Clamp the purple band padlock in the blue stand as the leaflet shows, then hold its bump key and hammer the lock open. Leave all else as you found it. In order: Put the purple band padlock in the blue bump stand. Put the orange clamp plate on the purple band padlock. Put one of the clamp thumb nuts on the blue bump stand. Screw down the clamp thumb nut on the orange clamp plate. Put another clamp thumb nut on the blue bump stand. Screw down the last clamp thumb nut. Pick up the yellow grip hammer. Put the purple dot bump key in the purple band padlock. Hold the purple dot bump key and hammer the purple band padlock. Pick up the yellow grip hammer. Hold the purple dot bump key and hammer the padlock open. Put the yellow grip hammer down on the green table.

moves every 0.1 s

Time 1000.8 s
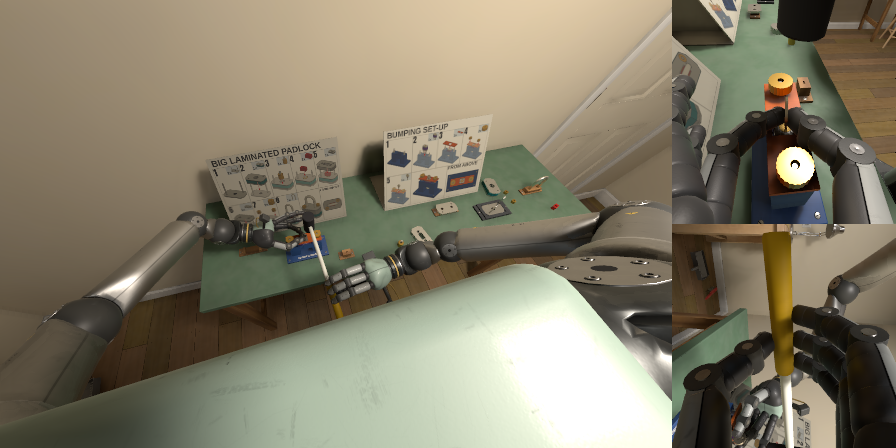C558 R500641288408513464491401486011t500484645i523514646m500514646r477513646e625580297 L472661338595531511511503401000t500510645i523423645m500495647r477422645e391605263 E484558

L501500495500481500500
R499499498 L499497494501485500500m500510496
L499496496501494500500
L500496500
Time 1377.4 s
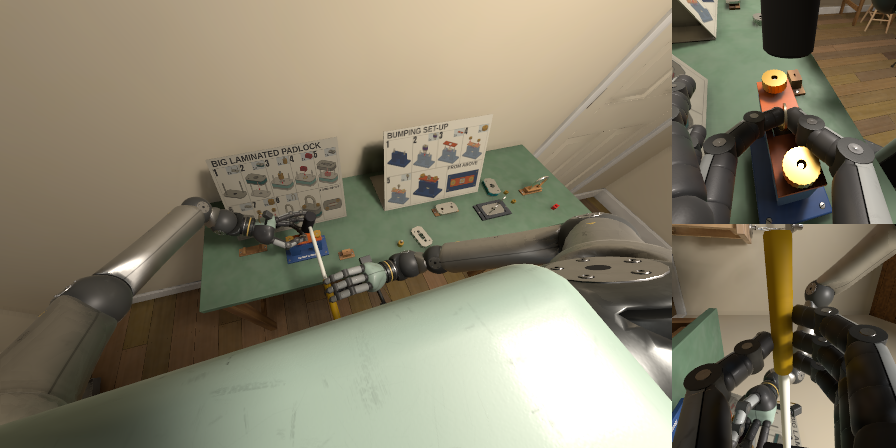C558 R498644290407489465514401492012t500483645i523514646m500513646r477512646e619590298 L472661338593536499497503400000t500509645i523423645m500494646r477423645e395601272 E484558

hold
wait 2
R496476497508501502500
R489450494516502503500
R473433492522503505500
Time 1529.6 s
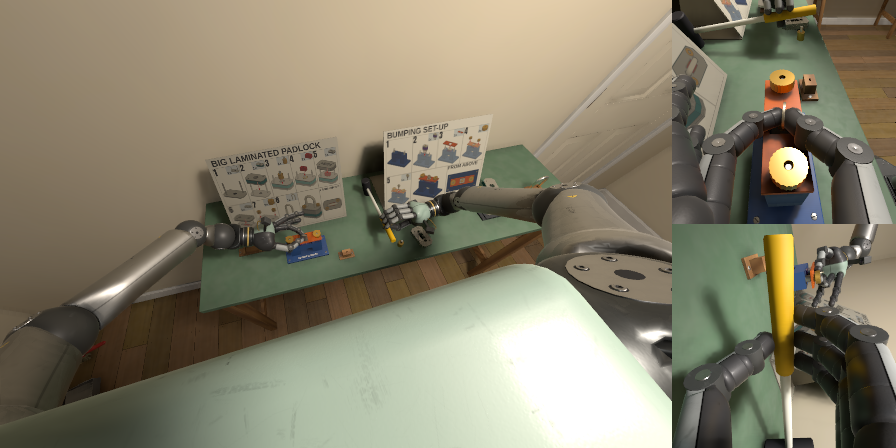C558 R546667355405517475480402510012t500484645i523515646m500514647r477513646e610586312 L472661338593533517516504401000t500507643i523423646m500494645r477422645e385602259 E484558

R505478489495501516500t500522490i500488495m500486495
R504475477499500513500
R504475466502499509500
R503477460504498504500
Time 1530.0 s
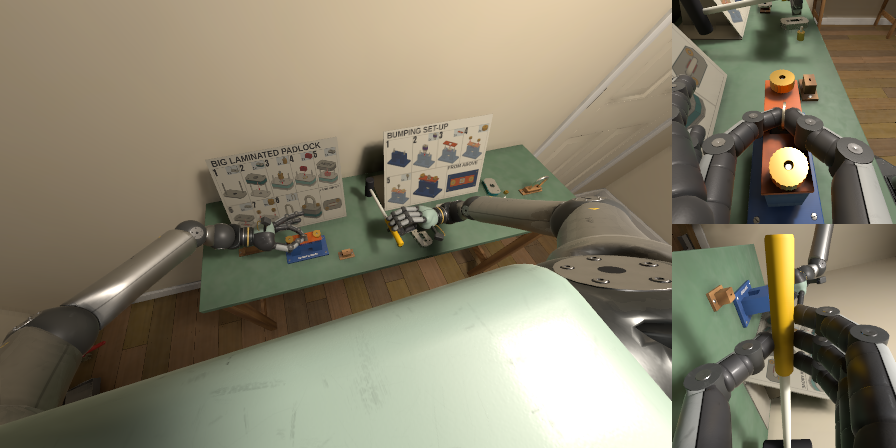C558 R548656344403500475496401512012t500484645i523515646m500514647r477513646e616587305 L472661338593533517516504401000t500507643i523423646m500494645r477422645e385602259 E484558

R503479460505497502500
R502482463506497502500
R501485467505497502500
R501486471504498501500
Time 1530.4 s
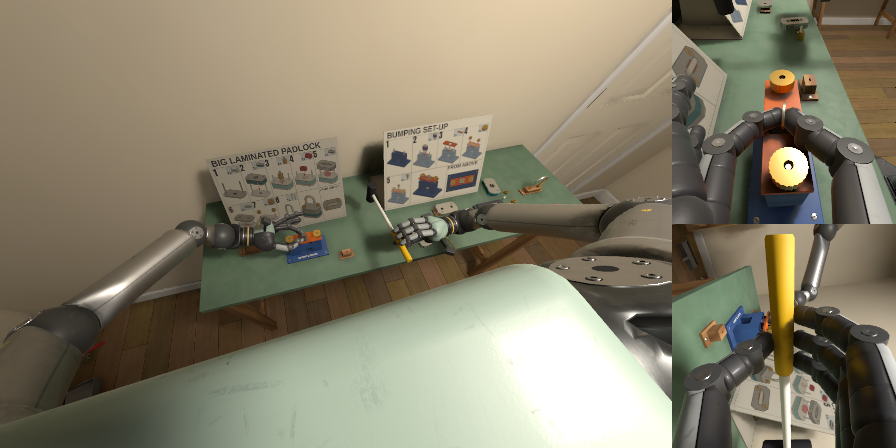C558 R549649328404500471498400505012t500484645i523515646m500514647r477513646e627577297 L472661338593533517516504401000t500507643i523423646m500494645r477422645e385602259 E484558

R501488475504498501500
R501490479504498501500
R501491483
R500493487502499501500
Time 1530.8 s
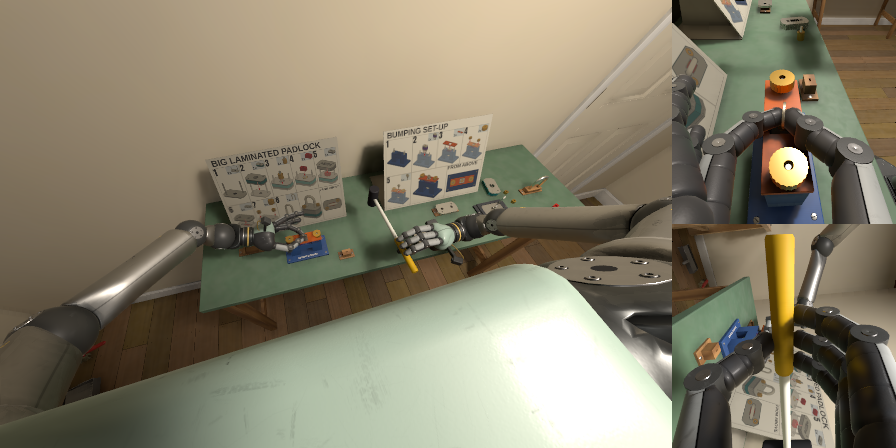C558 R550645320405501470499400501012t500484645i523515646m500514647r477513646e631571293 L472661338593533517516504401000t500507643i523423646m500494645r477422645e385602259 E484558

R500496493
R499498497
hold
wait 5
R499498499i500487494r500490496
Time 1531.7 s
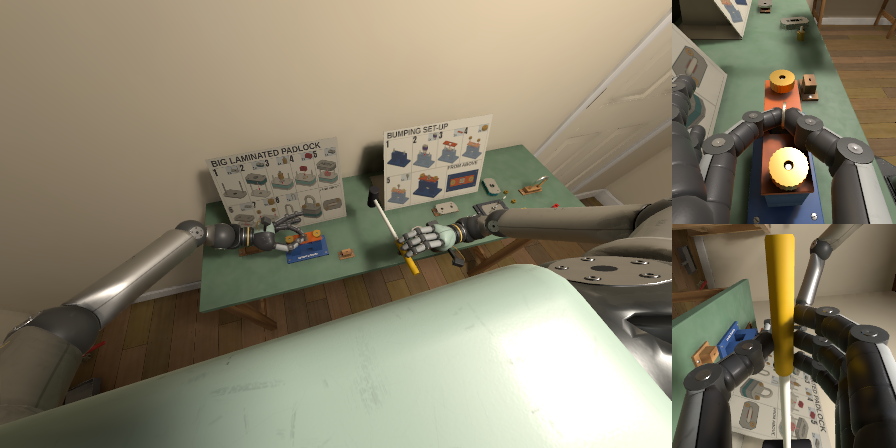C558 R550645319405500469500400500012t500484645i523515646m500514647r477513646e631570293 L472661338593533517516504401000t500507643i523423646m500494645r477422645e385602259 E484558

hold
R499499499
R499499499501500500500
R494499497
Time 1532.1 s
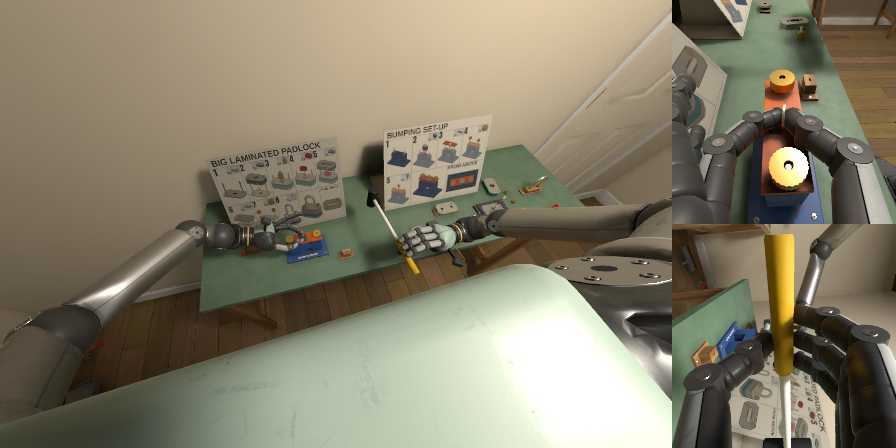C558 R550645319405500469500400500011t500484645i523515646m500514647r477513646e632570293 L472661338593533517516504401000t500507643i523423646m500494645r477422645e385602259 E484558

R487499492502500500500
R478498486503499501500
R471497482
R465497478503500501500
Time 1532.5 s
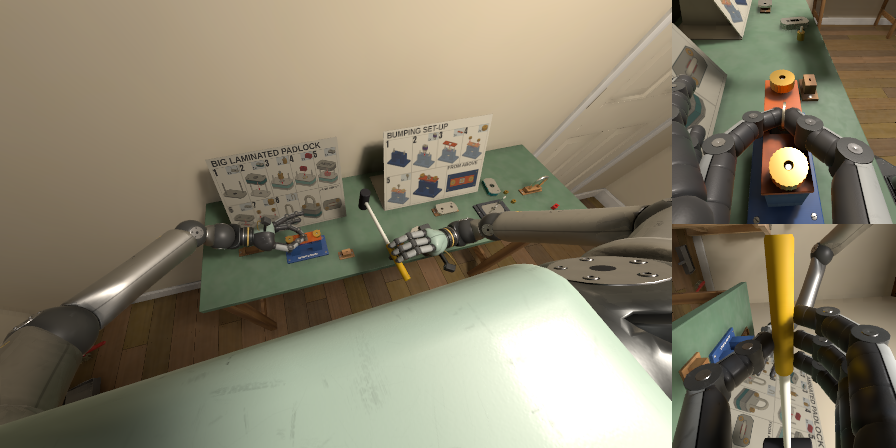C558 R541644314405500468500400498011t500484645i523515646m500513647r477513646e631571292 L472661338593533517516504401000t500507643i523423646m500494645r477422645e385602259 E484558

R461497475503500501500
R458497474503500501500
R458496473504500501500
R458495473504500501500e493511506
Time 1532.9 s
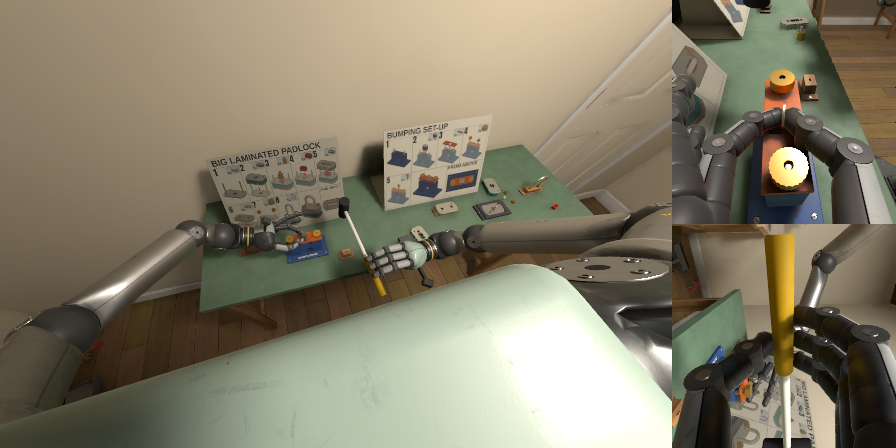C558 R524643303405500468502400494011t500484645i523515646m500513647r477513646e630574293 L472661338593533517516504401000t500507643i523423646m500494645r477422645e385602259 E484558

R459496474503500502500e492512507
R462497477503500501500
R466499481
R470502486501500500500
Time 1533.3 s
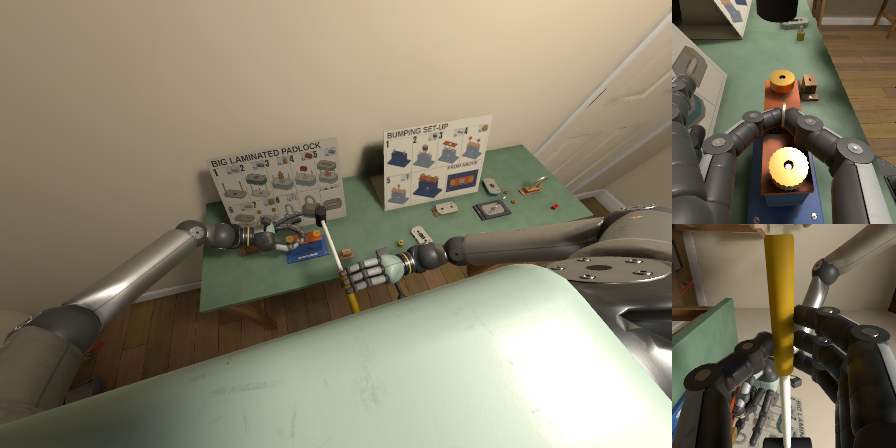C558 R507642294405500468503401490011t500484645i523515646m500513647r477513646e626580295 L473662338593533517516504401000t500507643i523423646m500494645r477422645e386602259 E484558

R472503491
R477503494
R482503495
R488502496
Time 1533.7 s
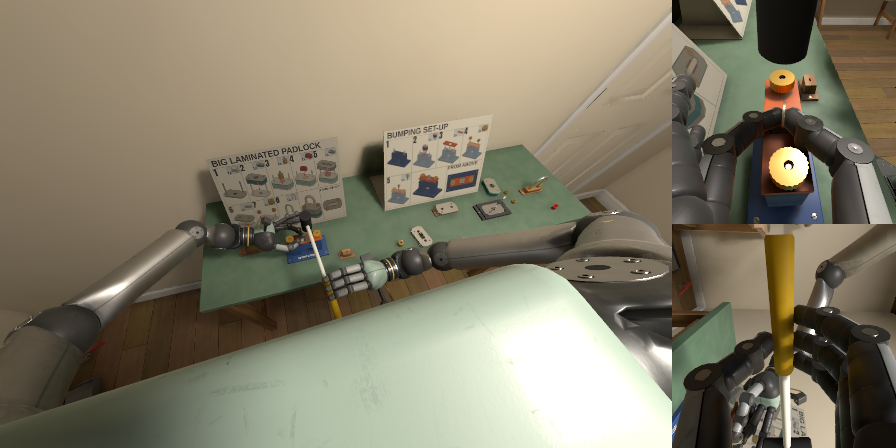C558 R497644291405500468504401490011t500484645i523515646m500513647r477513646e622587297 L473662338593533517516504401000t500507643i523423646m500494645r477422645e386602259 E484558

hold
hold
hold
hold
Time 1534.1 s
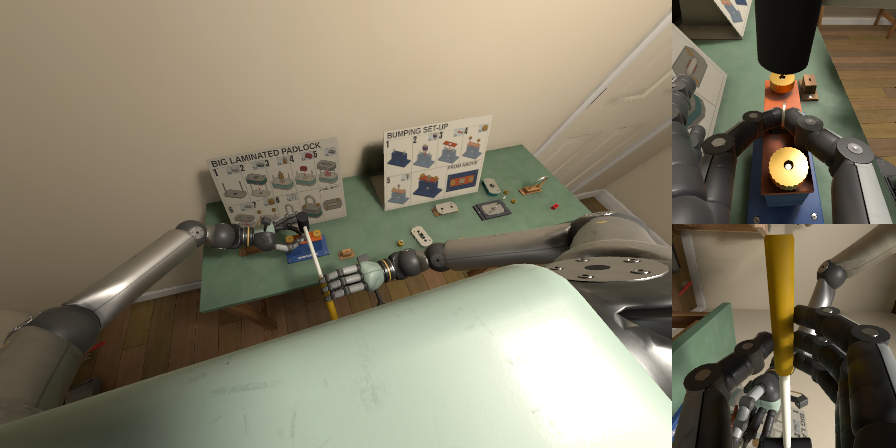C558 R496644290405500468503401490011t500484645i523515646m500513647r477513646e621588298 L473662338593533517516504401000t500507643i523423646m500494645r477422645e386602259 E484558

R498500498500500505500
R496501497499500510500
R495501497498500511500
R495500497497500510500
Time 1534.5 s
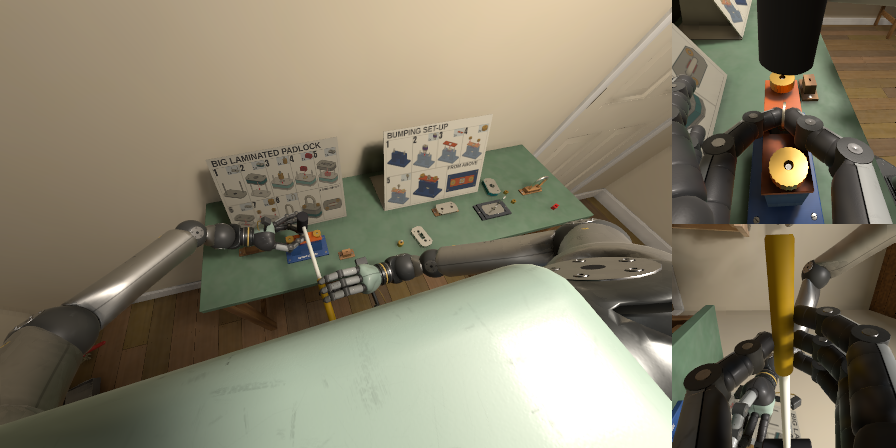C558 R494644289406487468516402493011t500484645i523515646m500513647r477513646e618593297 L473662338593533517516504401000t500507643i523423646m500494645r477422645e386602259 E484558

R497500498499501506500
hold
hold
R499499499500500500500
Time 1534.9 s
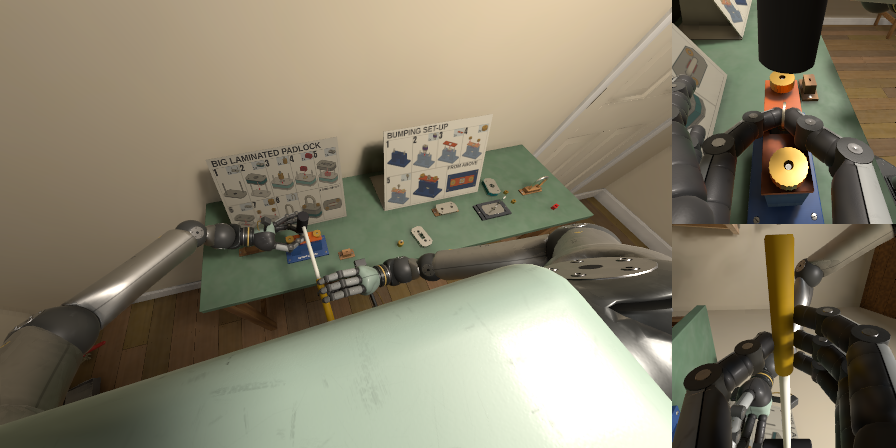C558 R494644289406483469520402494011t500484645i523515646m500513647r477513646e617596296 L473662338593533517516504401000t500507643i523423646m500494645r477422645e386602259 E484558

hold
R500495499502500501500
R500476495508500502500
R499454492516501504500
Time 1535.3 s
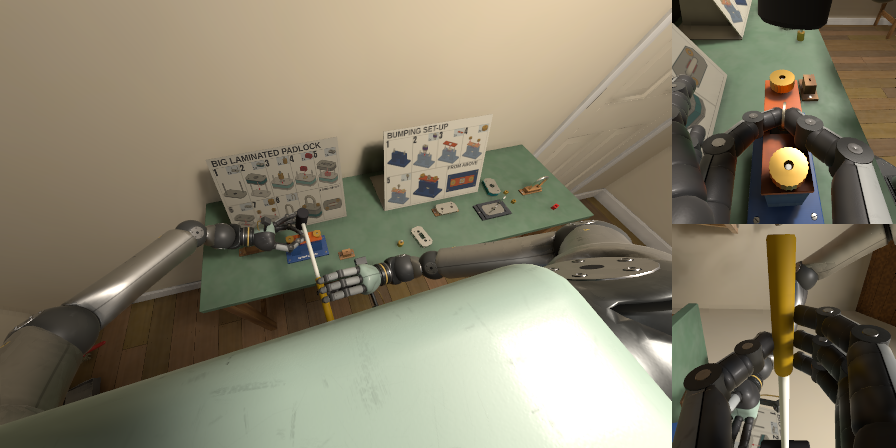C558 R494637288407484468522403487011t500484645i523515646m500513647r477513646e618593296 L473662338593533517516504401000t500507643i523423646m500494645r477422645e386602259 E484558

R492436493522502506500e516469506
R487436497522503507500e511474507
R493480498507501503500
R502531499490498497500
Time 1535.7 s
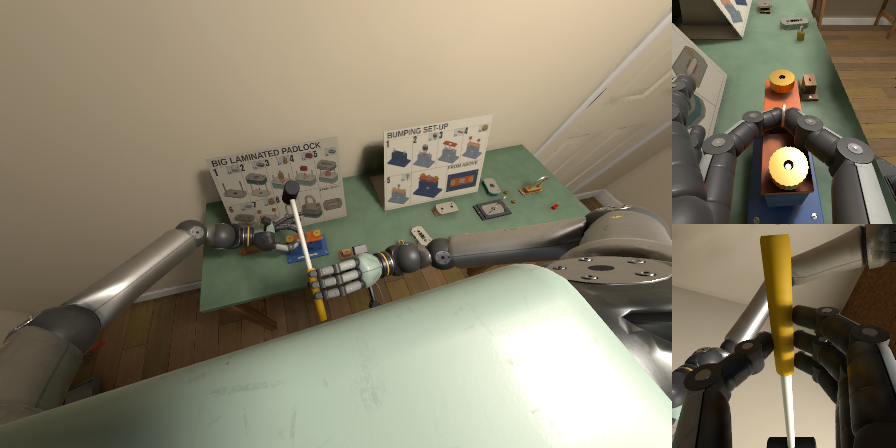C558 R491622287407485467526408469011t500484645i523514645m500513647r477513646e623584298 L473661338593533517516504401000t500507643i523423646m500494645r477422645e386602259 E484558

R508570503477496493500
R511589509471496491500
R512595512469496489500
R510552506483497494500
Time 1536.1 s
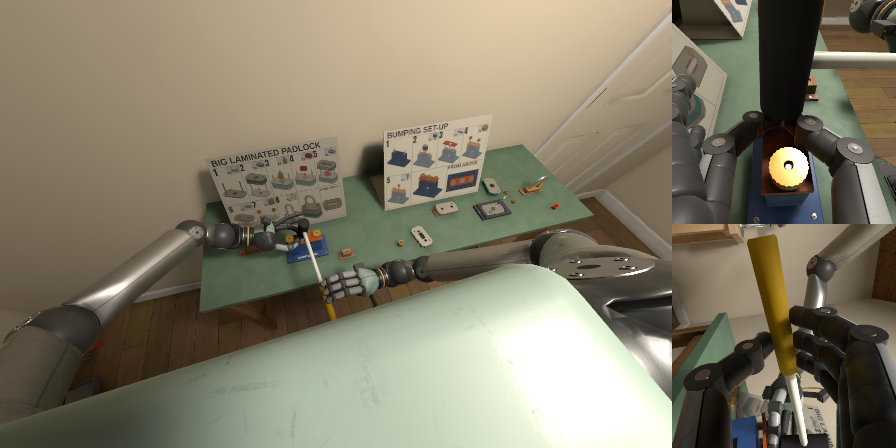C558 R495658291407483468514401510012t500484645i523510644m500514647r477518647e613601296 L473661338593533517516504401000t500507643i523423646m500494645r477422645e385602259 E484558

R506477497508501502500i500491497r500486495
R504423491525504507500i500495499r500481493e535451506
R502426491524504507500i500490496r500488495
R497484499505501501500i500487495r500491497
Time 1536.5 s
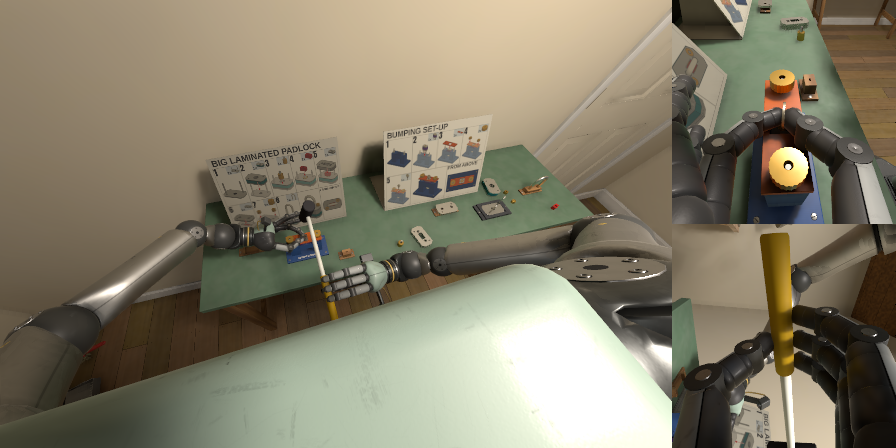C558 R497634289407485467522404483011t500484645i523514646m500513647r477513646e622588297 L472662338593533517516505401000t500507643i523423646m500494645r477422645e386602259 E484558

R493532505490498497500
R494530504490498498500
R497510501
hold
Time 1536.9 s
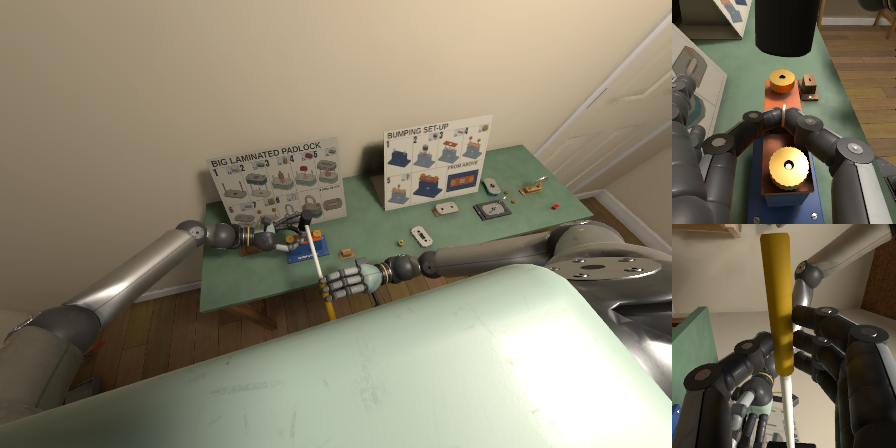C558 R495644290407484467519402494011t500484645i523514646m500513647r477513646e617594297 L473661338593533517516504401000t500507643i523423646m500494645r477422645e386602259 E484558

hold
hold
L500501500499509501500
L500499501499516501500
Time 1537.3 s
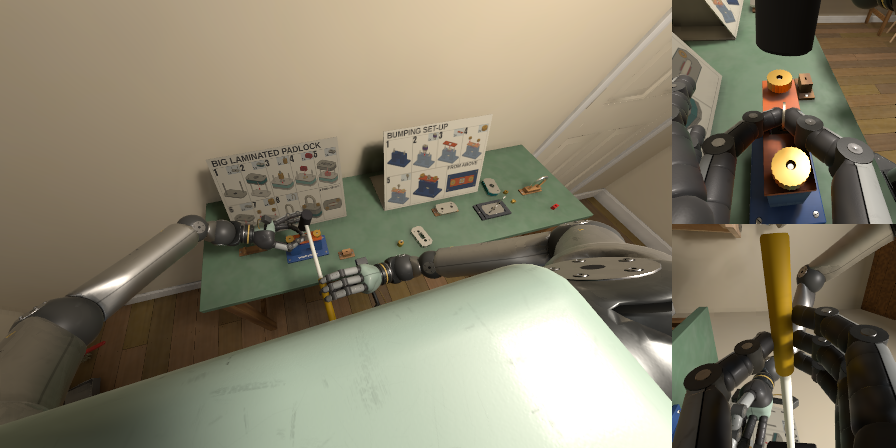C558 R495644290407484467519402494011t500484645i523514646m500513647r477513646e617594297 L473661338594534509508504400000t500507643i523423646m500494645r477422645e387601263 E484558

R500499500501500500500 L500498501500512500500
L500498500
L500498499500501500500
hold
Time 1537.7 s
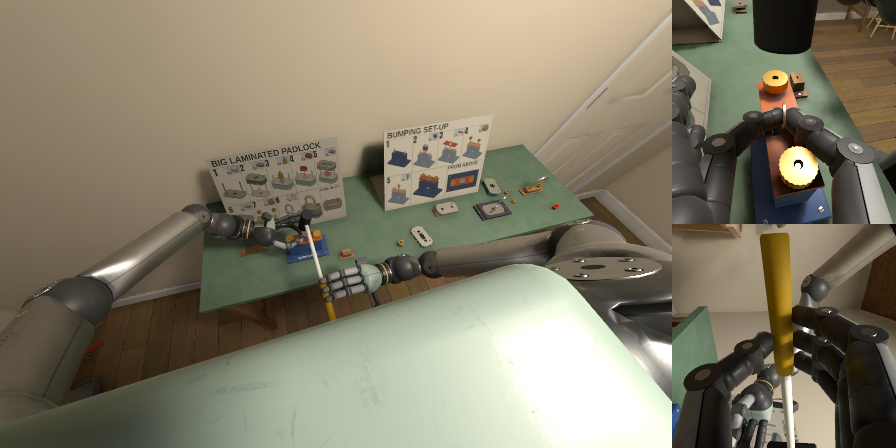C558 R495644290407484467519402494011t500484645i523514646m500513647r477513646e617594297 L473661338594534502501503400000t500508644i523423646m500494645r477422645e390598270 E484558

R500500499
R500497499501500500500 L500499499500498500500
R502480496506500502500 L501502496501486500500e486514466
R503461493511500503500 L501504494501473500500e479525436
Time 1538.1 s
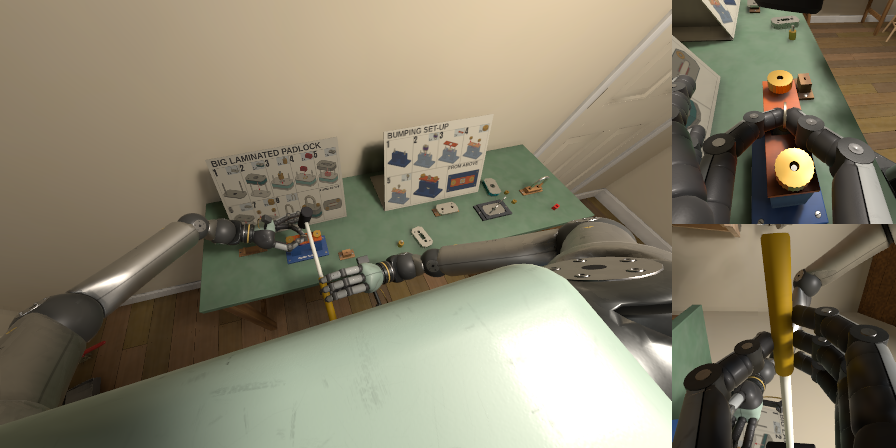C558 R496638289407484467520403488011t500484645i523514646m500513647r477513646e619592296 L473662337593533515515504401000t500508644i523423646m500495645r477422645e387600263 E484558

R494446492515501505500 L499504494500478500500e487519451
R476432494521503508500 L499504497499497500500
R476458497 L499504501499508500500
R494520499494498498500 L499504501499506500500
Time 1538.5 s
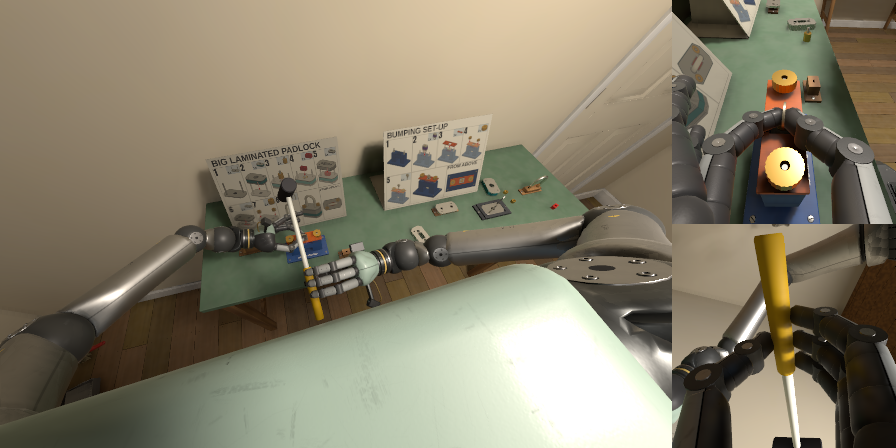C558 R489619287407485466526408470011t500484645i523513645m500513647r477514647e623584299 L473661338592533520520504402000t500507643i523423646m500494645r477422645e385603256 E484558

R510566503479496493500i500491496r500488495e483526501 L499503499500502501500
R519583508474495491500
R522586513473494491500
R522582514474494491500
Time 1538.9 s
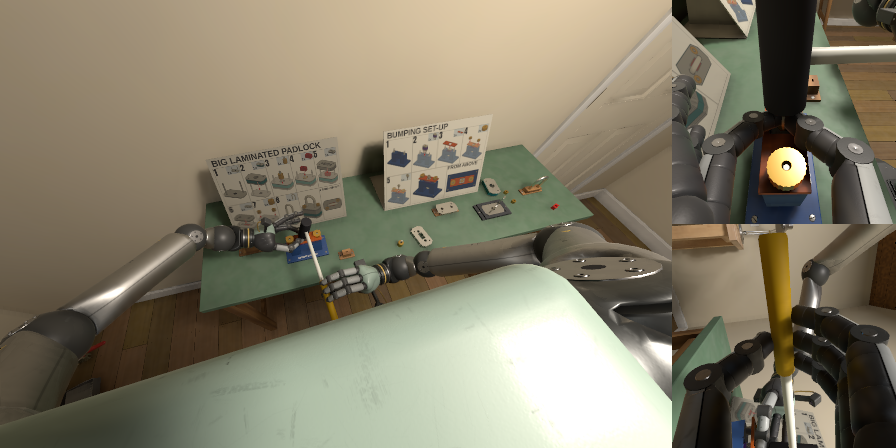C558 R497655292408483464515402509012t500484645i523512645m500513647r477516647e613598298 L473662338592533520520504402000t500507643i523423646m500494645r477422645e385602257 E484558

R517532507490498496500
R511464497511503503500i500497499m500486494r500479492
R508423491524505507500
R503430490522505507500i500492497r500486494 L500503499499503501500
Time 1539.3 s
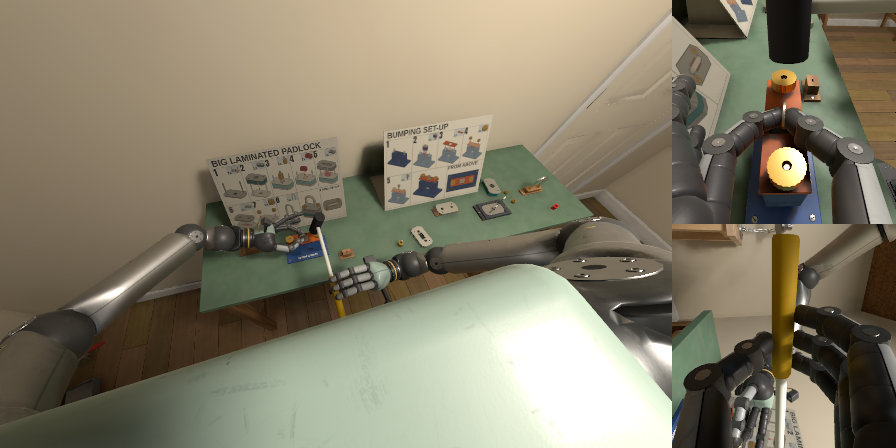C558 R502640291408484465520402492011t500484645i523516646m500513647r477510645e620591297 L473662338592533519519504402000t500507643i523423646m500494645r477422645e385602257 E484558

R488480496506501502500t500523489i500486495r500494498 L500501500499513501500
R478522501493498498500e479523509 L500498502500518500500
R484524503492498498500i500488496r500491497 L499498502499513500500
R495507500
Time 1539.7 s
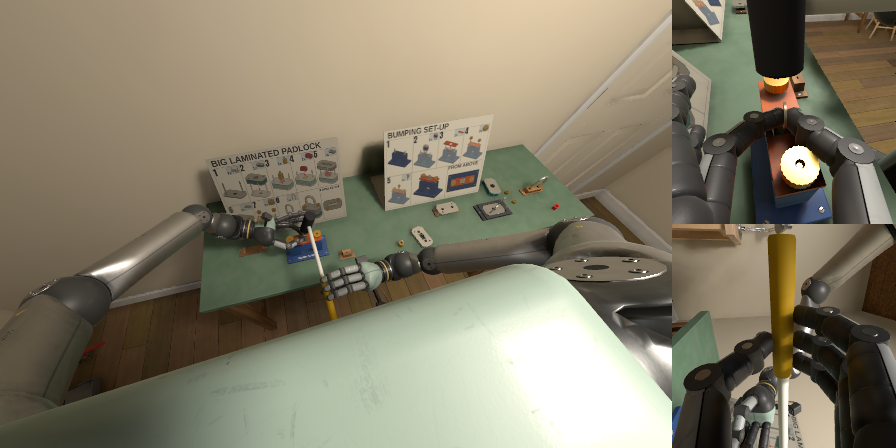C558 R496644290408484465518402497011t500484645i523515646m500513647r477512646e617593297 L473661337594533501500503400000t500508644i523423646m500495645r477422645e390597269 E484558

R500499496 L500498498
hold
hold
hold
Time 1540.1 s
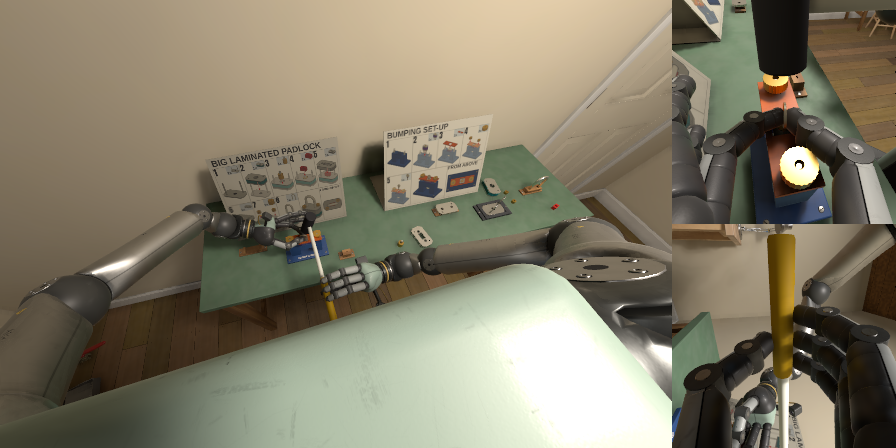C558 R496644290408484465518402497011t500484645i523515646m500513647r477512646e617594298 L473661338594534502501503400000t500508644i523423646m500495645r477422645e390597270 E484558

hold
R500500499
hold
R500499499
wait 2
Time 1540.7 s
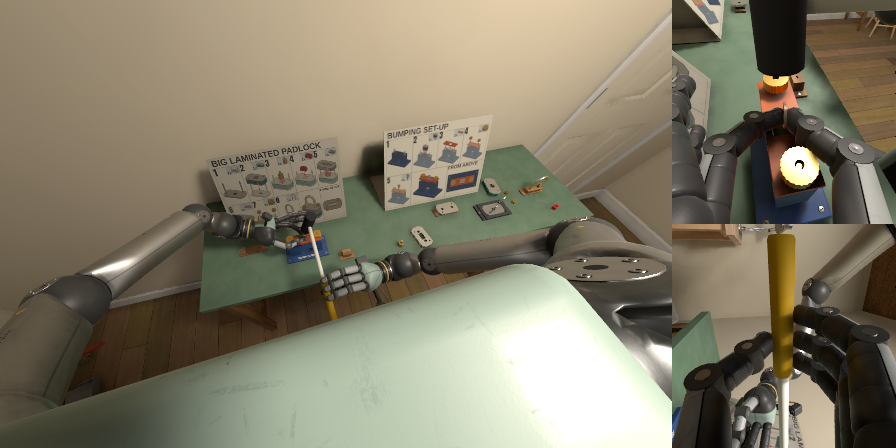C558 R496644290408484465518402497011t500484645i523515646m500513647r477512646e617594298 L473661338594534502501503400000t500508644i523423646m500495645r477422645e390597270 E484558

R506499501
R516499503
R526499505
R531499506
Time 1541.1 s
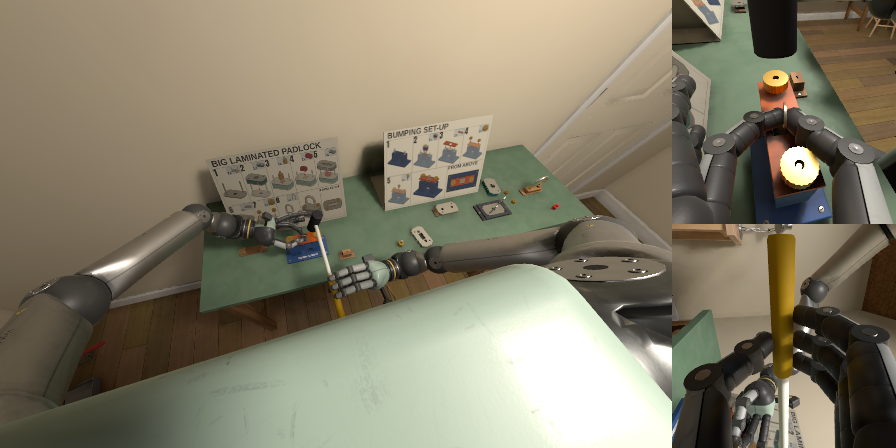C558 R503644292408484465518402497011t500484645i523515646m500513647r477512646e620590297 L473661338594534502501503400000t500508644i523423646m500495645r477422645e390597270 E484558

R536501510501500499500 Lt500479488m500528482
R541503514501499497500
R542505518502498495500
R541508521503498493500
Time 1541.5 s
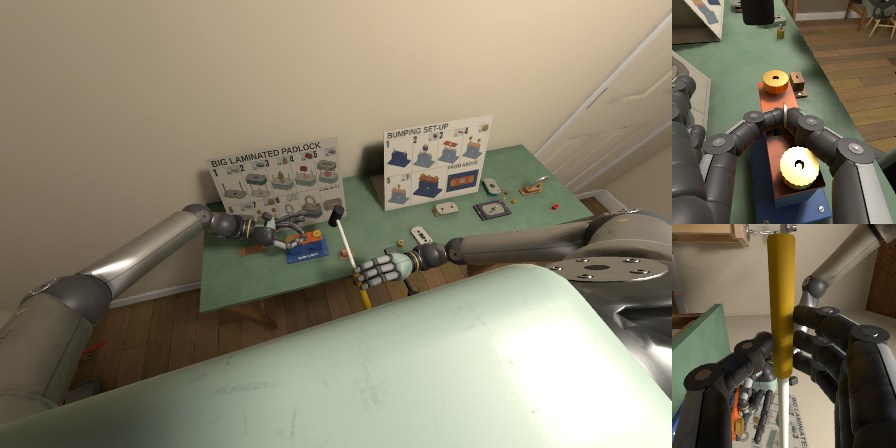C558 R520645298408489464513401496011t500484645i523515646m500513647r477512646e626582295 L473661338594534502501503400000t500508644i523423646m500495645r477422645e389597270 E484558

R541509523503498492500
R541509523503498492500
R542509523503498492500
R541509523503498492500
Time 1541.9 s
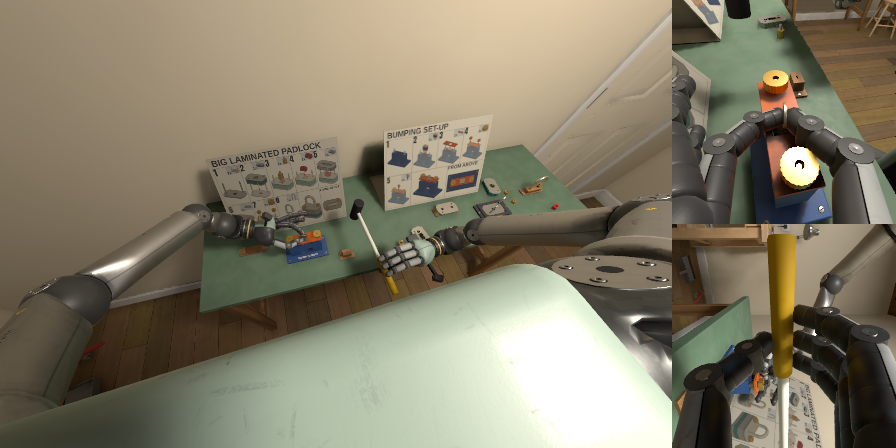C558 R538650309408501461501400493011t500484645i523515646m500513647r477512646e628574296 L473661338594534502501503400000t500508644i523423646m500495645r477422645e389597270 E484558

R537509526502498492500i500487495r500493497
R532510530501498493500
R520510537499500494500
R504509543497502496500
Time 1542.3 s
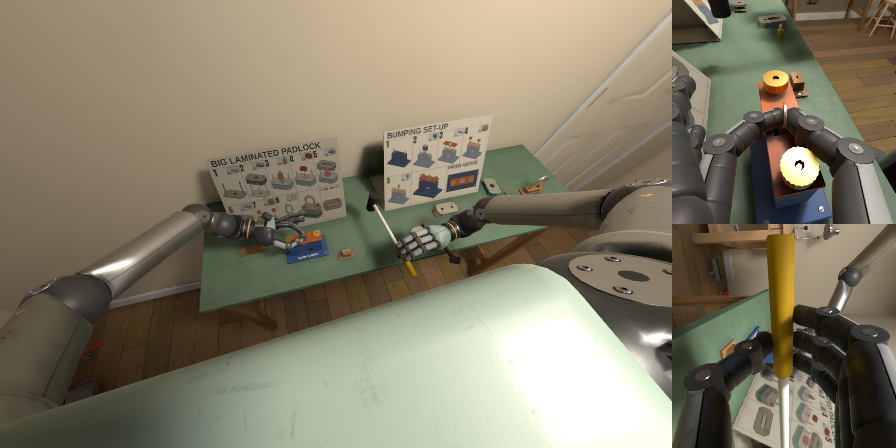C558 R552655323409511460491401493011t500484645i523515646m500513647r477512646e625573302 L472661338594534502501503400000t500508644i523423646m500495645r477422645e389597270 E484558

R494509546496502498500
R491508546495502498500
R490508546495503498500
R490510545496503497500e465520522
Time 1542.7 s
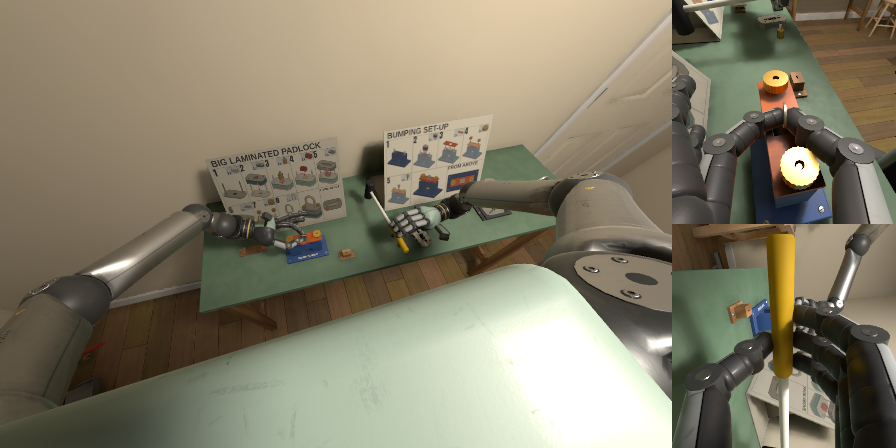C558 R550659344408511462487401501011t500484645i523515646m500513647r477512646e612581313 L473661338594534502501503400000t500508644i523423646m500495645r477422645e389597270 E484558

R490514533500502492500
R490518518504500486500
R491517506507499483500
R492514499510499482500
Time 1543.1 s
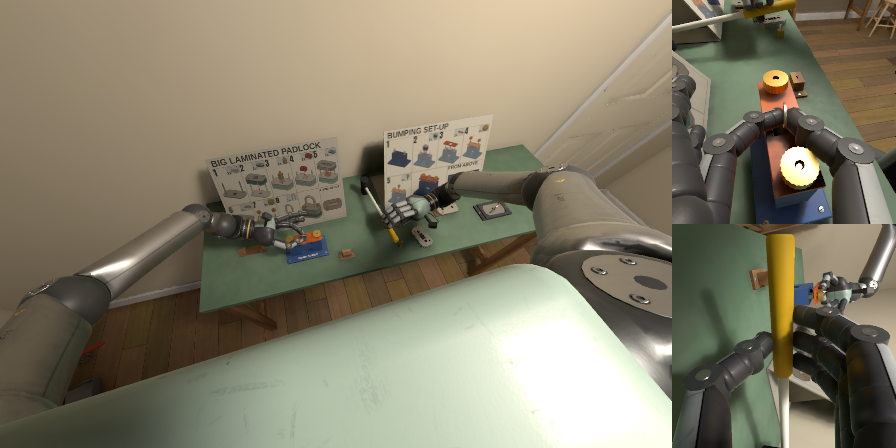C558 R546666354411529463470405498011t500484645i523515646m500513647r477512646e605580319 L473661337594534502501503400000t500508644i523423646m500495645r477422645e389597269 E484558

R494512496511499483500
R493510496512499483500
R492509496512499483500
R492508496511499483500
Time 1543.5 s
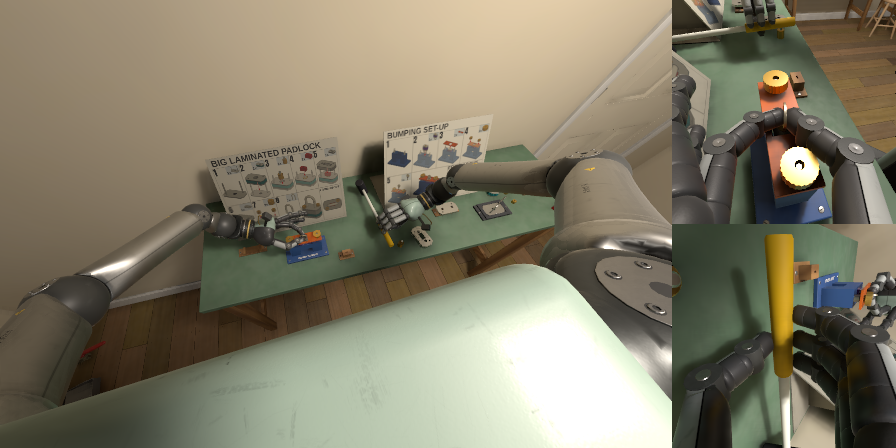C558 R543672353423556469447417483011t500484645i523514646m500513647r477512646e611572318 L473661338594534502501503400000t500508644i523423646m500495645r477422645e389597270 E484558

R493507496510500482500
R492506497510500481500
R492505497509500482500
R492505497508500482500
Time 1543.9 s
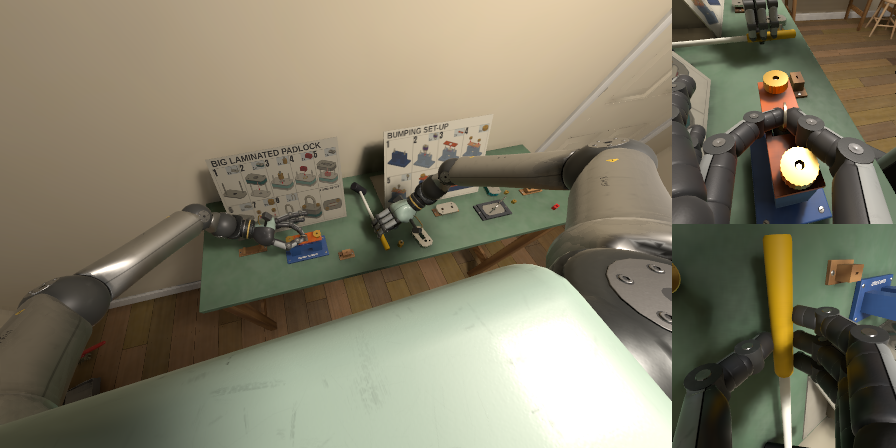C558 R541676352441578478427437473011t500484645i523514646m500513647r477513646e613566318 L473661338594534502501503400000t500508644i523423646m500495645r477422645e389597270 E484558

R492504496507501481500
R491503496507501481500
R492502497506501481500
R492503497505501481500 Lm500528483
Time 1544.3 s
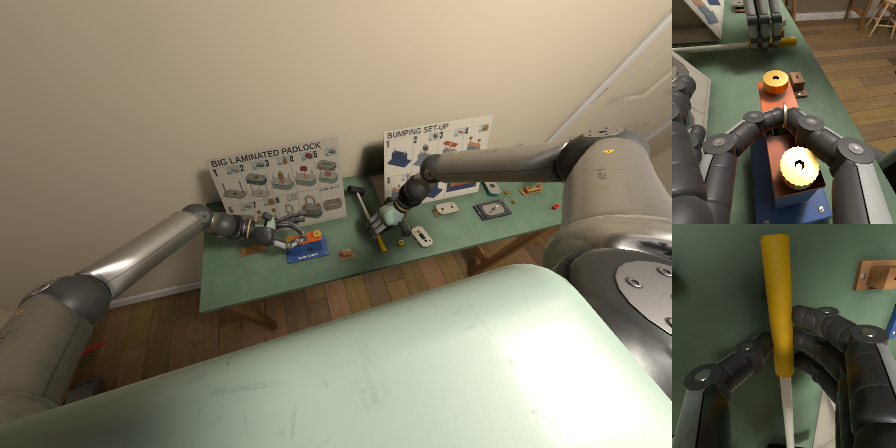C558 R538679351465593487413463469011t500484645i523514646m500513647r477513646e609564322 L473661338594534502501503400000t500508644i523423646m500495645r477422645e389597270 E484558

R493502497504501482500
R493502497504501483500
R495501498503501484500
R496500497502501486500e468497518
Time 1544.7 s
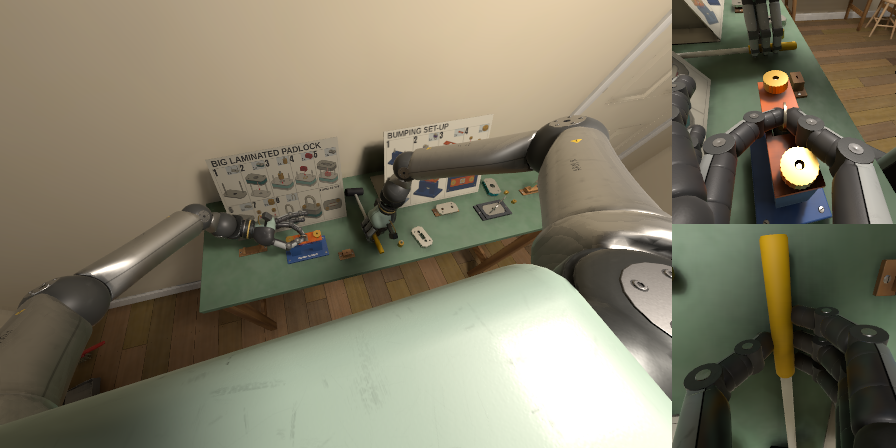C558 R536680351490599493406488469011t500484645i523514646m500513647r477513646e598564329 L473661338594534502501503400000t500508644i523423646m500495645r477422645e390597270 E484558

R496500498502500488500e470499515
R496500498501500490500i500489496r500490497e472502512
R497500498500501492500
R498500498501501494500
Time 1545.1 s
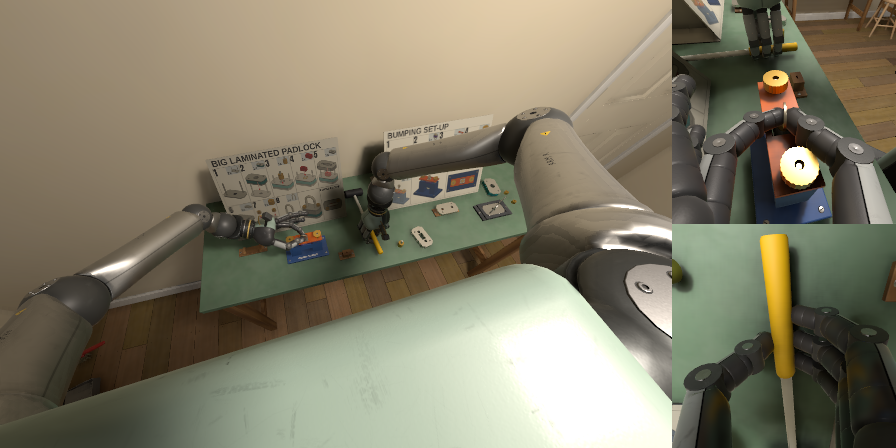C558 R535680351505600495405503469011t500484645i523514646m500513647r477514646e587564334 L473661338594534502501503400000t500508644i523423646m500495645r477422645e390597270 E484558

R499499498501500496500
R500499499500500498500
hold
hold
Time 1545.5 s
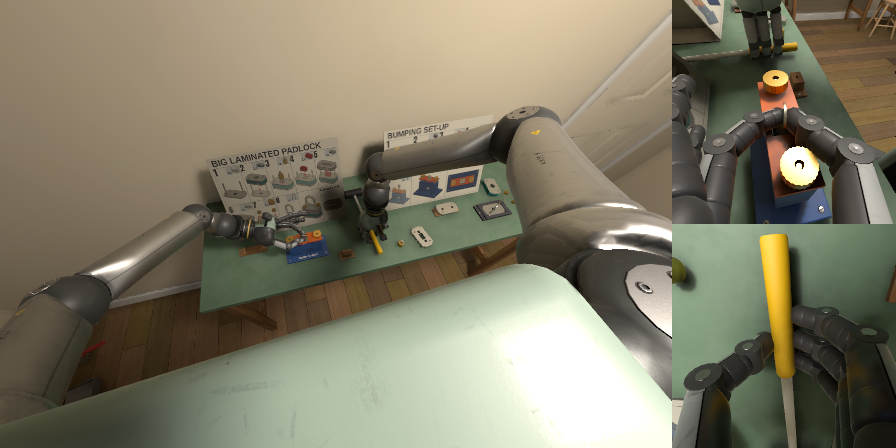C558 R535680351509599496405507469011t500484645i523514646m500513647r477514647e585564335 L473661338594534502501503400000t500508644i523423646m500495645r477422645e390597270 E484558

hold
hold
R500499498499500500500
R501499497
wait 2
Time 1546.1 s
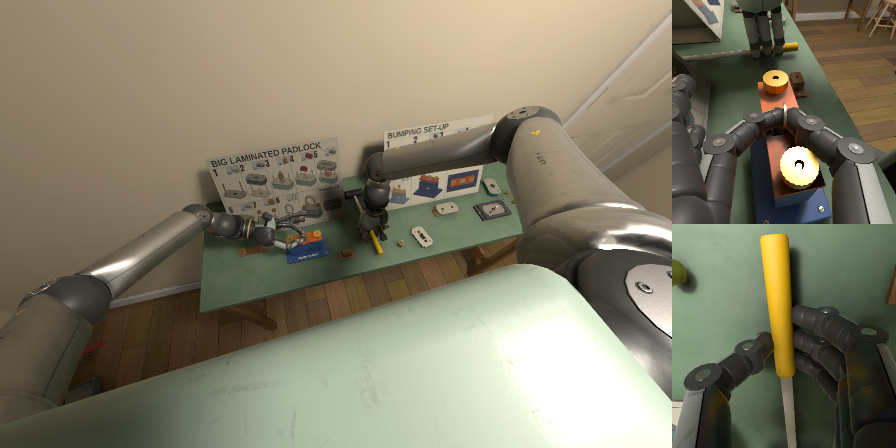C558 R535680350509599495405507469011t500484645i523514646m500513647r477513646e585564335 L473661338594534502501503400000t500508644i523423646m500495645r477422645e390597270 E484558

hold
R500501499501502500500
R499503499502504499500
R499504500502505499500
R500503500502504499500
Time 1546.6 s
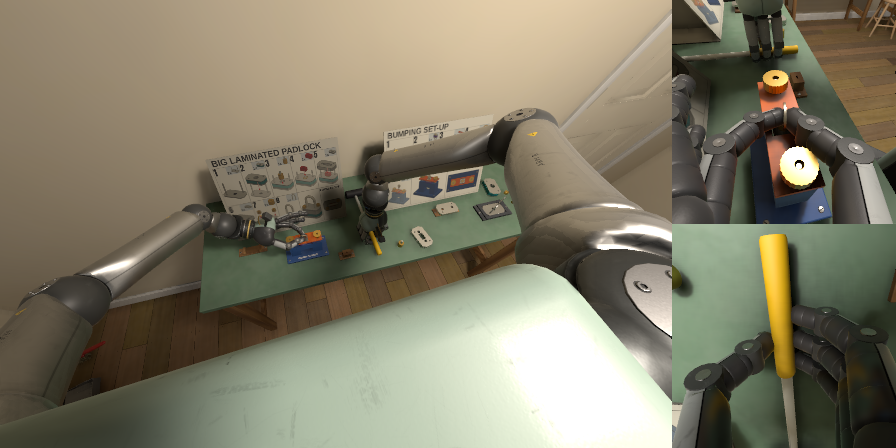C558 R535682351510599497404509474011t500484645i523514646m500513647r477514647e584565335 L473661338594534502501503400000t500508644i523423646m500495645r477422645e390597270 E484558

hold
R500500499500501499500
hold
hold
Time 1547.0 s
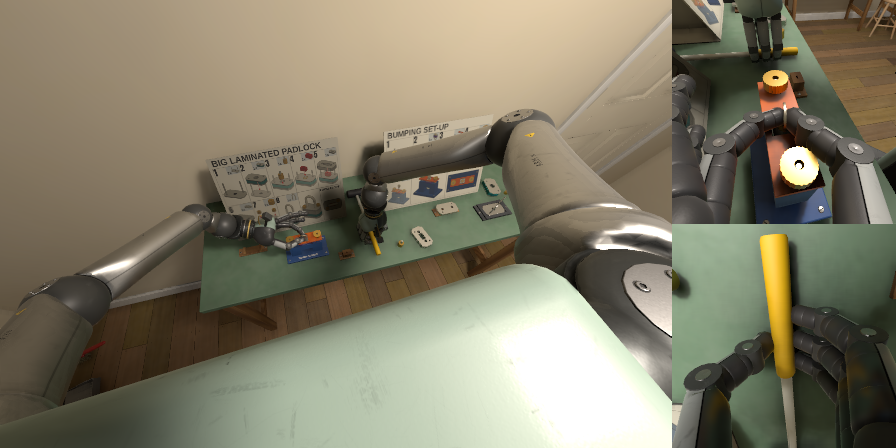C558 R535682351511599498404510476011t500484645i523514646m500513647r477513646e583566336 L473661338594534502501503400000t500508644i523423646m500495645r477422645e390597270 E484558

R501501499t500517492i500491496m500490496r500492497
Rt500506498i500497499m500496499r500497499
Rt500499500i500501500m500501500r500501500
hold
Ri500501500m500501500
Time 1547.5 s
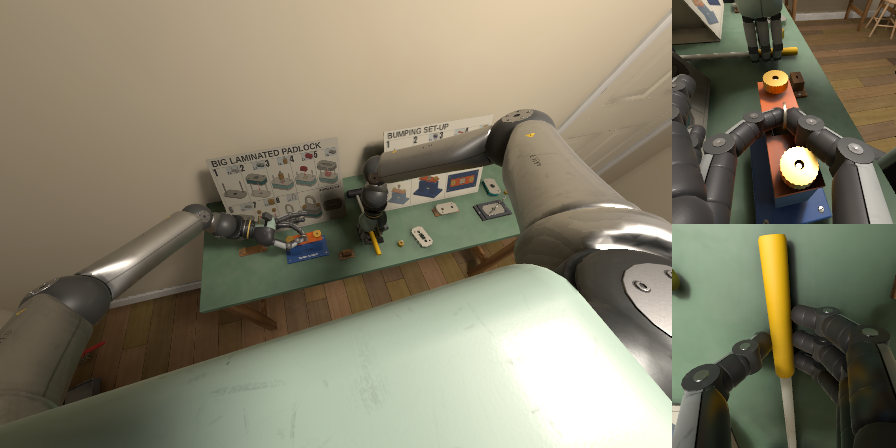C558 R535682351511599498404510476015t500482645i523515646m500514647r477514646e584566336 L473661338594534502501503400000t500508644i523423646m500495645r477422645e390597270 E484558

R501500499500500500500t500500499i500501500m500502500r500502501
Rt500498500i500503500m500504500r500504501
Rt500494500i500507500m500510500r500509501
R500500499t500491500i500508501m500512500r500513501
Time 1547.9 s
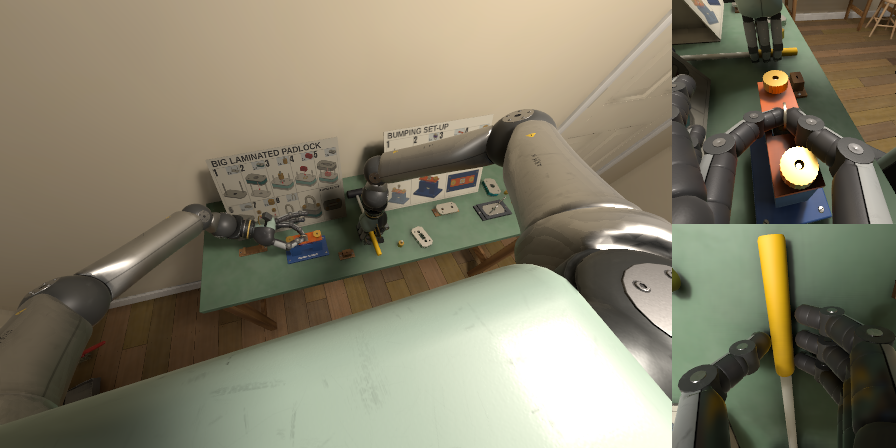C558 R535682351511599498403510476023t500478645i523519646m500519646r477516646e584566335 L473661338594534502501503400000t500508644i523423646m500495645r477422645e390597270 E484558

Rt500494500m500511500r500514501
Rt500497500i500503500m500509500r500513501
hold
Rr500509501
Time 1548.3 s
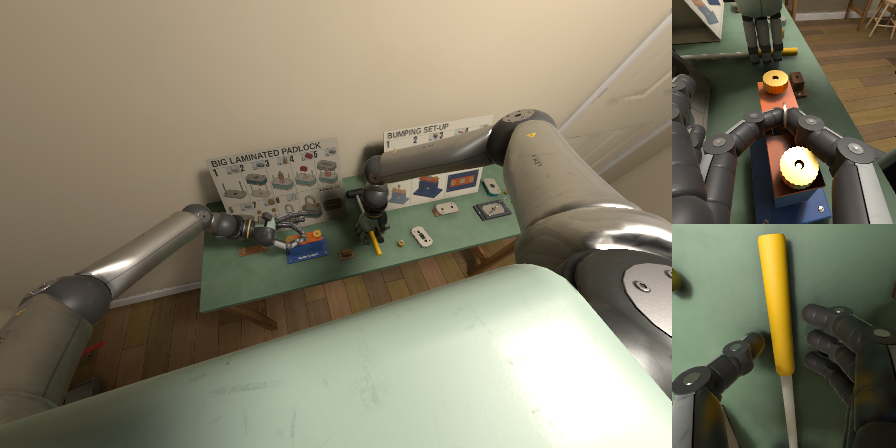C558 R535682351511599498403510476036t500474645i523524646m500528646r477525645e584566335 L473661338594534502501503400000t500508644i523423646m500495645r477422645e390597270 E484558

Rm500502500r500507502
Rm500501501
R499495499m500499501
R500490499
R500492499m500496500r500499501 Lt500478488m500527484
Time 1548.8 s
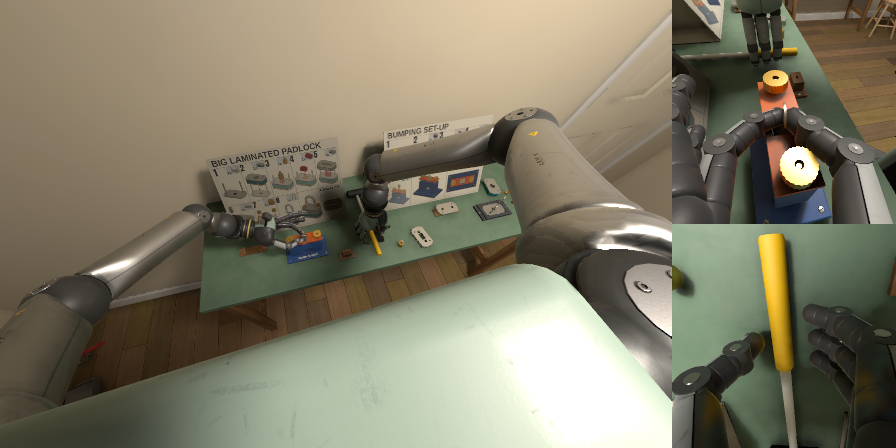C558 R535680351511599498403510476036t500474645i523524646m500528647r477531647e585565335 L473661338594534502501503400000t500508644i523423646m500495645r477422645e390597270 E484558

Rr500495500
Rm500497500r500494499
R500499499
Rt500502500i500499501m500498500
